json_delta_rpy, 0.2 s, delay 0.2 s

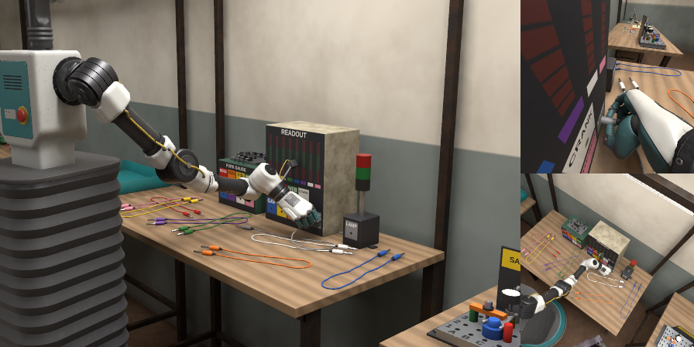R 580 -494 882, 51 -17 -84, -32 -95 0, 0, tips 12 37 104, 18 58 107, 6 45 63, -10 43 56, -22 41 51. Base. Camera -968 -1415 1435, 79 58 -21, 59 -81 0

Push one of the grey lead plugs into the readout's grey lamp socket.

{"arm": {"position": {"x": -8.6, "y": 1.2, "z": -0.8}, "thumb": {"thumb_x": -1.8, "thumb_y": -8.1, "thumb_z": 7.0}, "index": {"index_x": -2.6, "index_y": 7.1, "index_z": 6.6}, "middle": {"middle_x": 0.0, "middle_y": -0.5, "middle_z": 2.9}, "ring": {"ring_x": 0.5, "ring_y": -1.6, "ring_z": 2.7}, "little": {"little_x": -0.1, "little_y": -1.4, "little_z": 1.6}}}
